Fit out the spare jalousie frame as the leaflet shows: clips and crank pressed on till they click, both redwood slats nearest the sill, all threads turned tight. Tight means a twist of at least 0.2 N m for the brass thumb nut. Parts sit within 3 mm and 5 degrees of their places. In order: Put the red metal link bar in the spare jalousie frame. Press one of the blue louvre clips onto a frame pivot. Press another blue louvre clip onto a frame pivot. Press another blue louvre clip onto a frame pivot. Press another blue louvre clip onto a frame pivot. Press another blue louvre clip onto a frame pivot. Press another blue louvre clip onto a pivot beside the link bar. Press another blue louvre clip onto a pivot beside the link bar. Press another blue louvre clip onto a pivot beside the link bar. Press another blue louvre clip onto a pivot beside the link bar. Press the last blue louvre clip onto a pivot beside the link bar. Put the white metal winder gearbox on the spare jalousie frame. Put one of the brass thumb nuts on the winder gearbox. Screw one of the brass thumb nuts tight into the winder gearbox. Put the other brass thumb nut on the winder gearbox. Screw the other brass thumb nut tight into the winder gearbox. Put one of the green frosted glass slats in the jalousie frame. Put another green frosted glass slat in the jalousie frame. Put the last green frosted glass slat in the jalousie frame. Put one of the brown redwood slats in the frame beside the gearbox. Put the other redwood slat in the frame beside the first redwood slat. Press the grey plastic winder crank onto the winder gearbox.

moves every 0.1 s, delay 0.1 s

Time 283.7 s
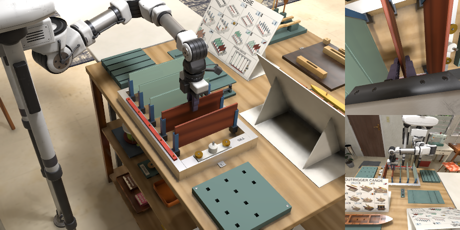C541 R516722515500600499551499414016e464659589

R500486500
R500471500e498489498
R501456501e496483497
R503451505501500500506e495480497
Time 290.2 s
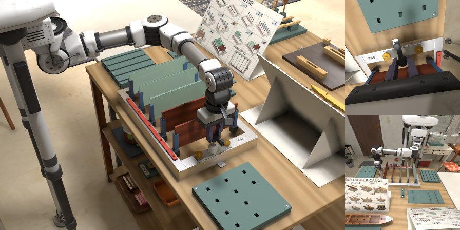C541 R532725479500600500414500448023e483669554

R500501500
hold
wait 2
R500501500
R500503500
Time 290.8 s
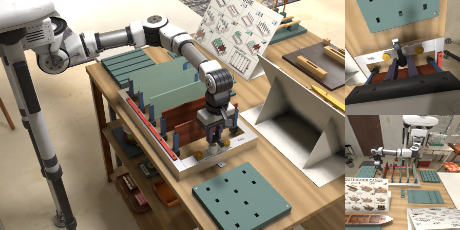C541 R532726479500600500414500448023e484669555

R501505500
R501505500
R500505500
R499506500
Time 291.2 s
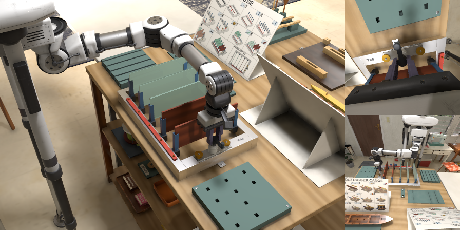C541 R532728479500600500414500448023e484670554

R500506500
R500506500
R500506500
R500506500
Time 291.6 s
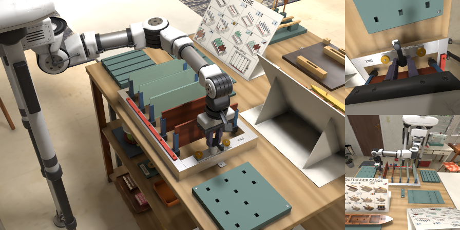C541 R532730479500600500414500448023e484671554

R500507500
R500510500
R500512500
R501501500
hold
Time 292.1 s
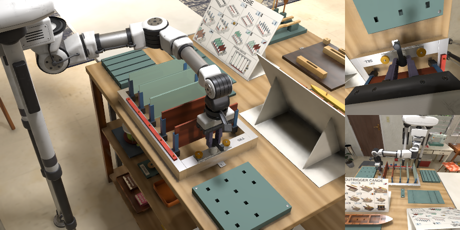C541 R532730479500600500414500448023e484671555

R500500500
hold
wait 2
R500498500
R500497500
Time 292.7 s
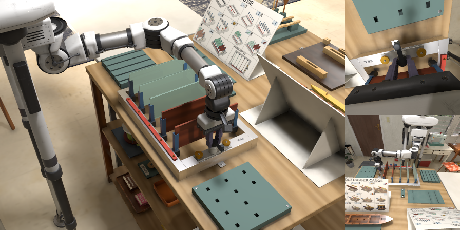C541 R532730479500600500414500448023e484671554

hold
hold
R500500500
hold
hold
hold
R500500500500500500511
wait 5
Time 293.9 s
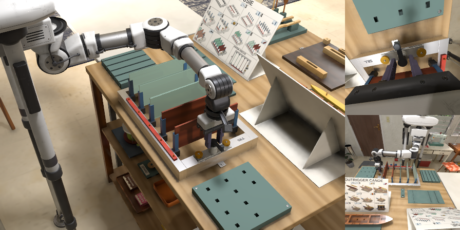C541 R532730479500600500414500448034e484671554

R500494500
R500480500
R499464501
R497452502
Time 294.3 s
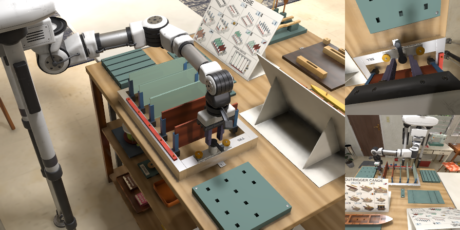C541 R532725479500600500414500448034e484669554

R491447504500500500512
R480450509
R470457513500500500522
R466466515
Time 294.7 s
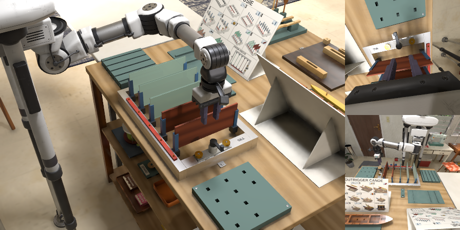C541 R526704482500600500414500448038e481659557

R469474513500500500515
R477481510
R485488506
R493495503
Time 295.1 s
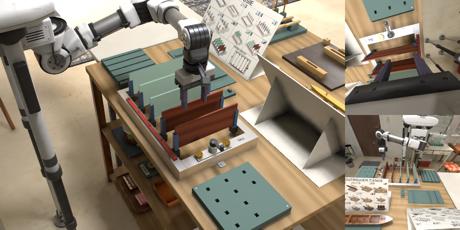C541 R514693486501600500414501448060e476652565

hold
hold
hold
hold
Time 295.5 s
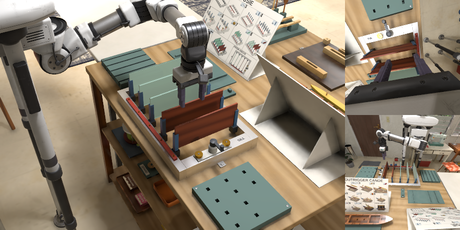C541 R513693487500600500414500448060e475651566

hold
hold
hold
hold
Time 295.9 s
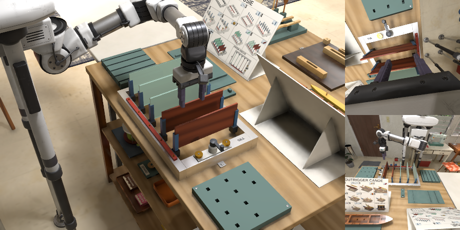C541 R513693487500600500414500448060e475651566

hold
hold
hold
hold
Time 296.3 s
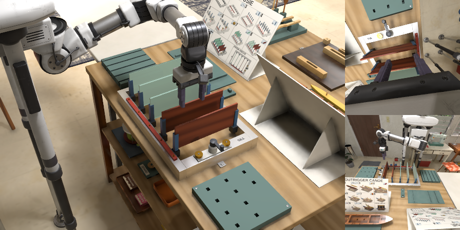C541 R513693487500600500414500448060e475651566

done
